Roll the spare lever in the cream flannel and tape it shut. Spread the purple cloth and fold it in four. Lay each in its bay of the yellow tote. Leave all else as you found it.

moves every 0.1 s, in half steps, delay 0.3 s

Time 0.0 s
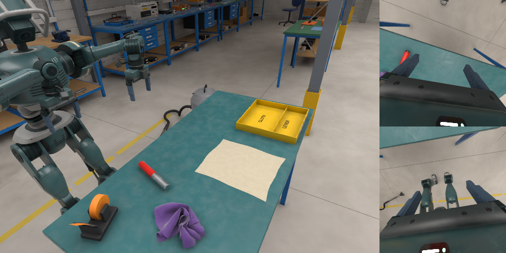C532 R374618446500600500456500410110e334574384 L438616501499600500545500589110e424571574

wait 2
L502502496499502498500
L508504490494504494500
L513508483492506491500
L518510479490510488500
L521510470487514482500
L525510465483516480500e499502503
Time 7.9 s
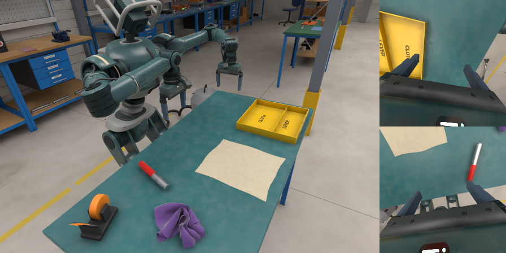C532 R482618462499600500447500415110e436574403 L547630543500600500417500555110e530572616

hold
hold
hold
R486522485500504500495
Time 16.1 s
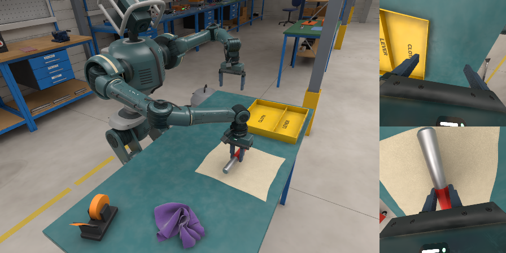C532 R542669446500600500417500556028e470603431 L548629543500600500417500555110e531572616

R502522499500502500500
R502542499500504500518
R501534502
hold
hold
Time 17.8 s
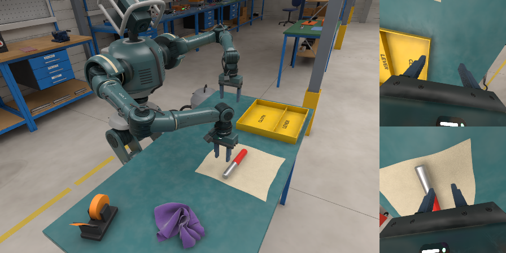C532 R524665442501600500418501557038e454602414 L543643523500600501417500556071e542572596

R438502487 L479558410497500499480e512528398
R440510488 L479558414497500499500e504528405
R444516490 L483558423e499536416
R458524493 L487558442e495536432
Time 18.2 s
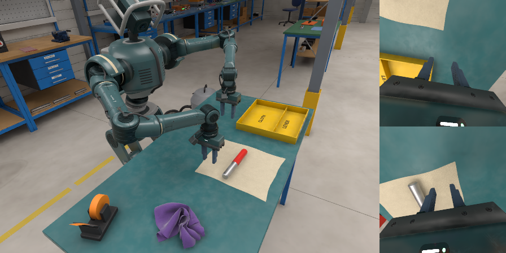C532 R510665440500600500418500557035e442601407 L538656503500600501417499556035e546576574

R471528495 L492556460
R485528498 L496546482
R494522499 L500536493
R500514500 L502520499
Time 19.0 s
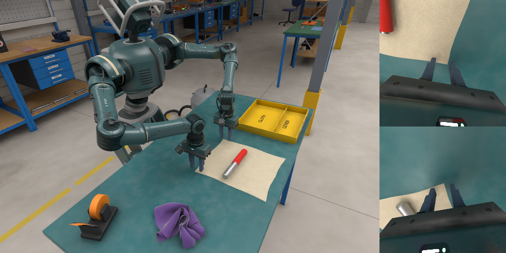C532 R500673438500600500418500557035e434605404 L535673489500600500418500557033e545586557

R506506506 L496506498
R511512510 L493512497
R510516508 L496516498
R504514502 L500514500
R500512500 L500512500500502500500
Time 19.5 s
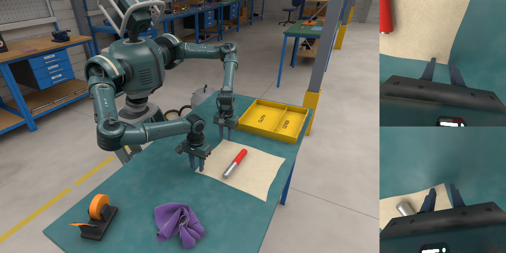C532 R501674439500600500418500557035e435605405 L534674489500600500417500556033e545587556

R500508500 L500508500
R498510501 L500510500
hold
L498508501
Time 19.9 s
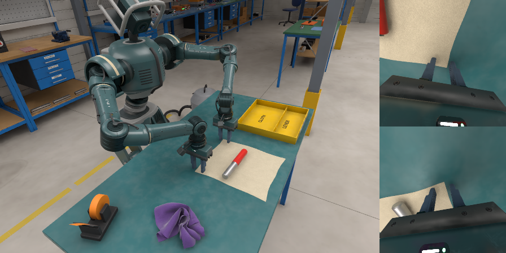C532 R502676439500600500418500557035e436606405 L534676489500600500418500557033e545588556

R500508500
hold
R500508500501500502497 L500508500
R502508499 L502508499
R502506496501498502495 L505508497501500502495
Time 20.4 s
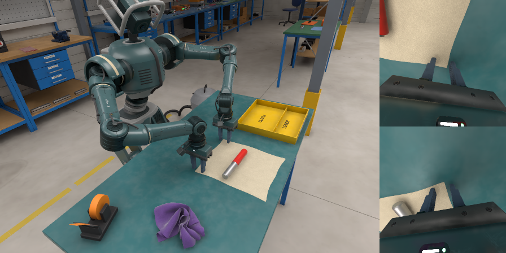C532 R502676439501600499418501557034e436606405 L534676489501600499418501557033e545588556

R504506495 L507508496
R504508495501500502495 L506506499
R507508496 L506506499
R507508496501500502495 L508506497
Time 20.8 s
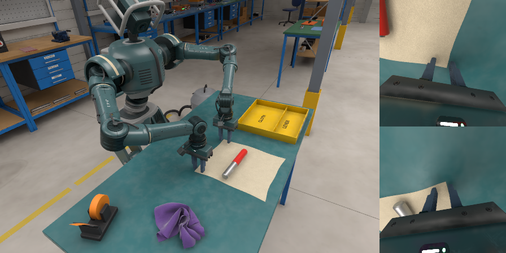C532 R502676439501600499417501556027e436606406 L535676488501600500418501557033e545589555

R506506494 L507508496501500502495
R504506495500500500495 L507508496
R506508494 L507508496502500499495
R507508496501500502497 L508508497
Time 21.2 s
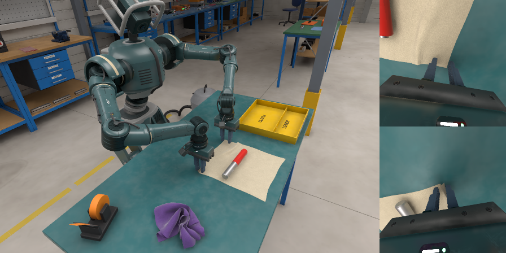C532 R504676438500600500417500556016e437606406 L536676487500600500418501557024e545589555

L504508500501500502495
R502508499500500500497
L499508503501500502496
R499508498
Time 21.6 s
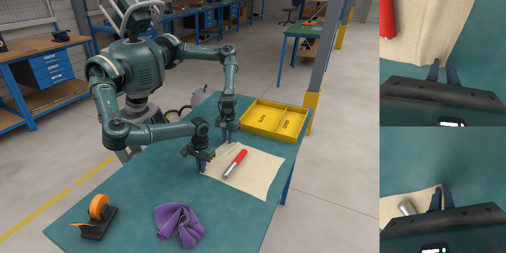C532 R505676437500600500417500556007e438606406 L538676486501600500418501557015e544589554

L499508503501500502497
hold
L498508501
hold
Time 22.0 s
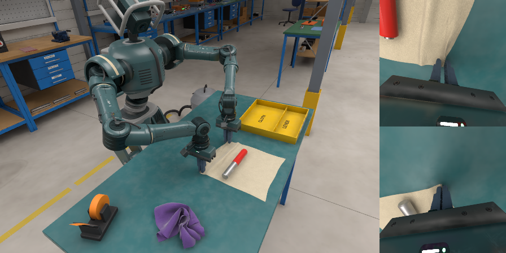C532 R505676437501600499417501556002e437606406 L538676486501600500418501557008e544589554

L498508501501500502497
L498508501501500502505
L498508501500500500497
hold
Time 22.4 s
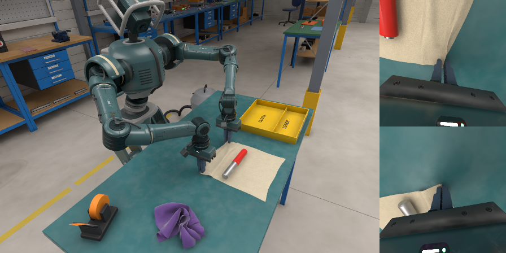C532 R505676437501600499417501556002e437606406 L538676486500600500418501557004e544589554

hold
L501506502501500502505
hold
hold
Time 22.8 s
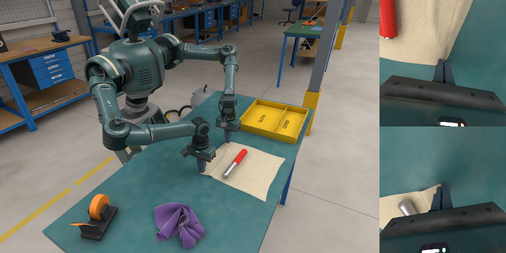C532 R505676437501600499417501556002e437606406 L538676486501600499418501557002e544589554

R494504501 L496502505
R487500506 L489498509
R481494512 L482494513
R479490516 L479490516
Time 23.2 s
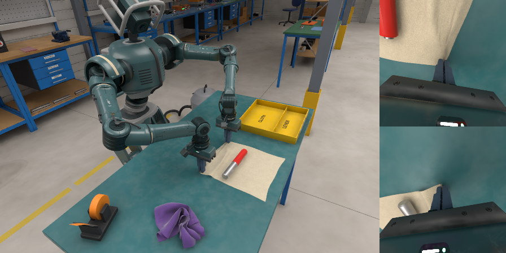C532 R505676437501600500417501556002e437606406 L538676486500600499418500557002e545589554

R474488519 L474488519
R469490522 L468490520
R462494526 L462492526
R457496529 L457496529
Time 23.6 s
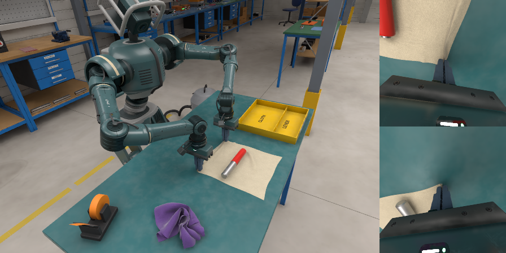C532 R501674440501600500417501556002e435606405 L534675489500600500418500557002e545587557

R454498531501500502500 L454498531
R455498533 L455498530
R456498532 L454498531e500490504
R455496530 L455498530e500490504
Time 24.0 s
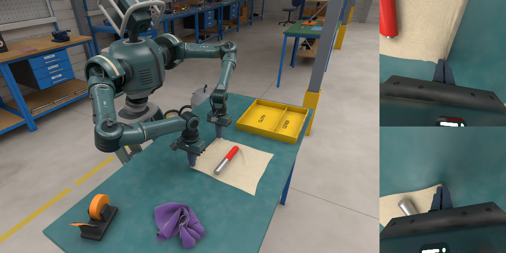C532 R493673445501600499417501556002e430606403 L525673495500600500418500557002e546586561

R457498529 L457498529e500496504
R462498526 L462498526e500500504
R467498523 L466498521e500504504
R472498520 L471500518
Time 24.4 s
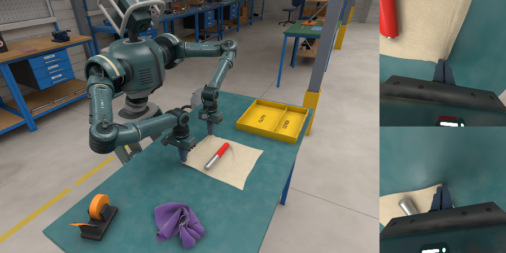C532 R483672452500600500417500556002e426606403 L516672502500600500418500557002e546584562

R479500516 L478500514
R486500511 L486500511
R492500505 L492500505
R497500502 L497500502
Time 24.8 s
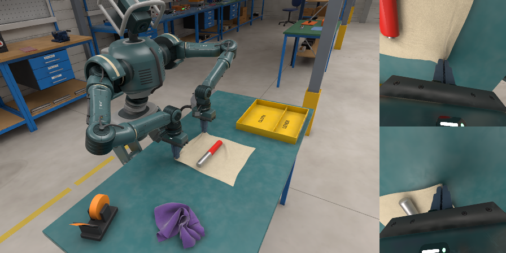C532 R476672457500600500417500556002e425607402 L509672506500600500418500557002e546585563

hold
hold
hold
R508482495 L510482494
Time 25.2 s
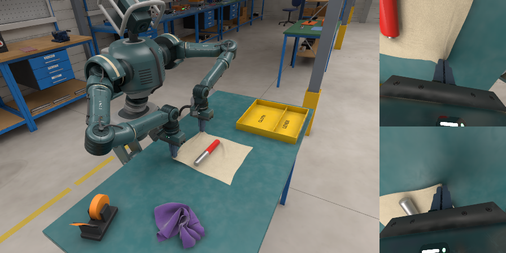C532 R475672458500600500417500556002e424607402 L507672507500600500418500557002e546585563

R517462489 L519462486
R526446481 L531446478
R535442476501502502500 L538442474503500501500
R545444470502502503500 L546444469504500502500
R550454464503500505500 L553454464503500505500
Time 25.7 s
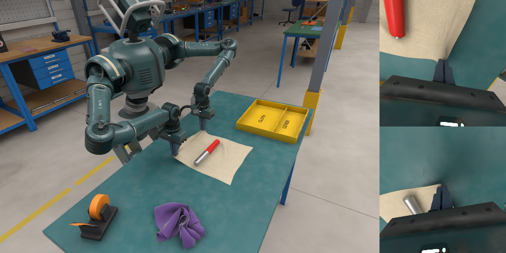C532 R477666456500600500417500556002e426604402 L510667505500600500418500557002e546581564

R557468459504500507500 L558468461504500507500
R561484457504500507500e530482507 L563484458504500507500e496496479
R562504456505500508500 L562504456505500508500
R559520458505500508500 L560522460505500508500
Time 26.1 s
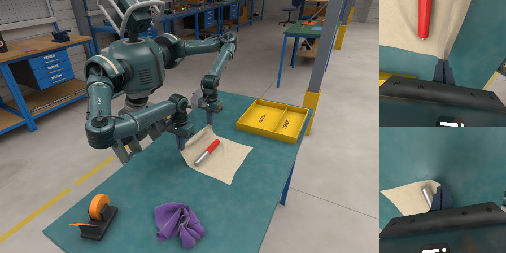C532 R487655449497600502418497557002e430599402 L520656498497600502418496557002e546577564

R555536460508500509500 L557538462508500509500
R552548463508500509500 L553548464508500509500
R545558467505500508500 L546556469505500508500
R537562472505500508500 L541560474505498508500
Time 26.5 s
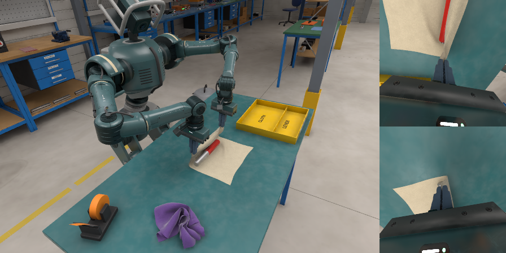C532 R500657440491599506418489557002e438599405 L534657489490599507419488557002e545581555

R528558480504500507500 L529558482504498507500
R518548487503500505500 L519548488503500505500
R507526493 L510526494
hold
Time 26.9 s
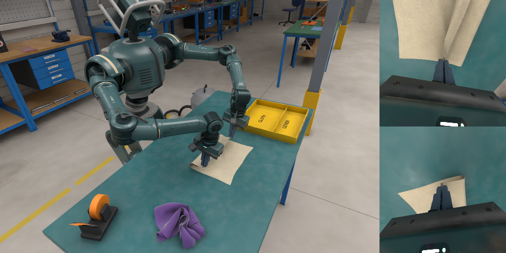C532 R509669434483598512419479556002e447604410 L543670483483598512420479556002e542591545

hold
hold
hold
hold
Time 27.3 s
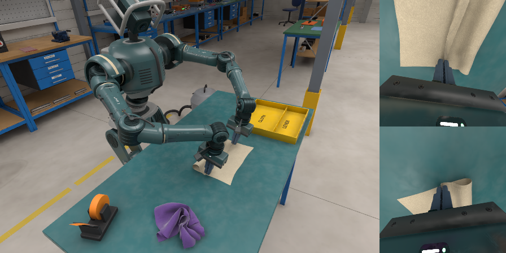C532 R511674433482597513420478555002e448606412 L544674481481597513420477556002e541594543

R500500500500500500532 L501500502500500500532
hold
L500500500
hold
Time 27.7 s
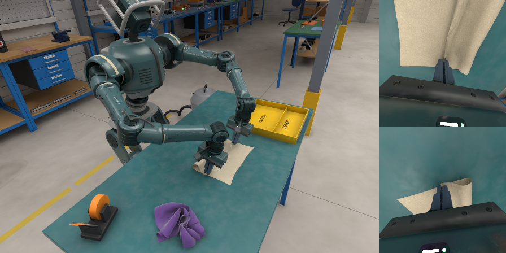C532 R511674433482598513420478555003e448606412 L545674482481597513420478556003e541594543

hold
hold
R502498499 L500498500
R505484497 L505484497
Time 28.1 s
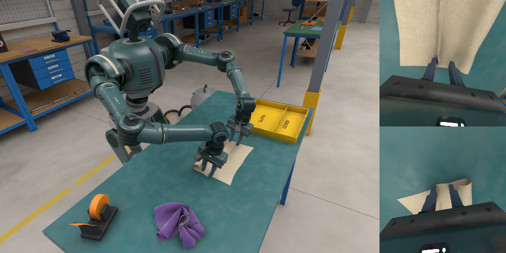C532 R511674433482598513420478555034e448606412 L545674482481597513420478556034e541594543

R508466495 L508466495
R507448493 L507448493501498497500
R504436491500502500500 L502436492500494496500
R488434481500508500500 L490434485495488489500
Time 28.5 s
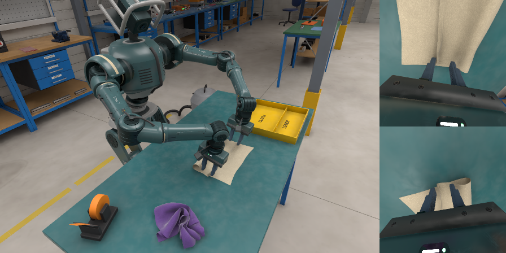C532 R512670432482598513420478555034e448604411 L546671481482597513420478556034e541592543

R472438470501512497500 L478440481491478482507
R447452457501518494500 L470456479488470477500e504450518
R430464445501524494500 L469472481483464473514
R416476437501528494500 L473488486480462472500
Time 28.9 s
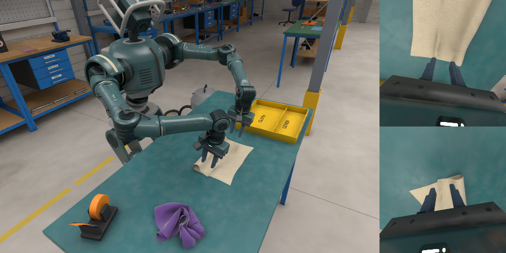C532 R509657428483598514422479559034e444598407 L544658478489599508414486548035e542583546

R411482433503530493500 L479496489479462473510
R410484431503530493500 L484500489478462476500
R409482430504532495500 L484500489476462477510
R409482430504532495500 L485500491473464479500
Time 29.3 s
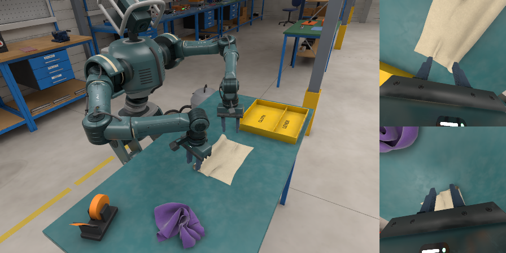C532 R492651415492598517435482574034e422595399 L538654475509599494403511523058e543575549

R407482431505532497500 L483500492470464479509
R408482433507530496500 L485498491468464480500
R410482431507530496500 L485500491468464482509
R410484431507530496500 L486502492466466484500
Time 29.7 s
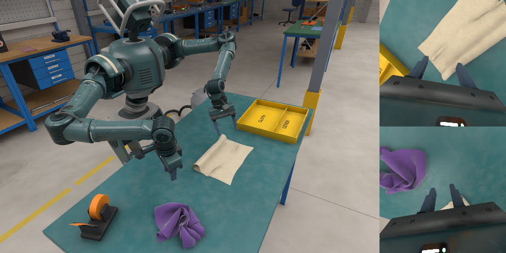C532 R472647399500598521454482587034e397592398 L535654473529593480404529493077e542572549

R410484431507530496500 L486502492464468485510
R406482429507532496500 L483502492463470486500e495524477
R407482431510530496500e448482523 L485500491460470485510
R407484431510530496500e461490520 L484500489458472486500
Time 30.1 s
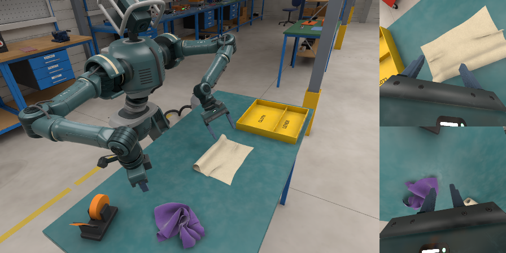C532 R453643385509596525474478594034e379587403 L531654471548582467414534461095e542576546

R409486430511530498500 L482504490458474489506
R409484430511530498500 L478508488458476489500
R407490431511530498500 L472518485455476488500e475564457
R413494437511528498500 L464530480456480490500e458538429
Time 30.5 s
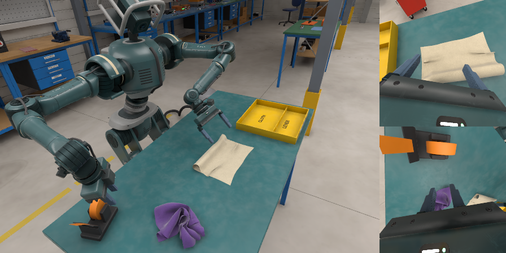C532 R433639369518594529495472596034e370584407 L528654469563564457428526435110e540585541

R424498444511524498500 L463538478460484492500e445508412
R442502456509518499500 L469538481468490494500e442502418
R460502471506512501500 L480534487478492495500e451508441
R482500486 L490522495489496497500e476508473
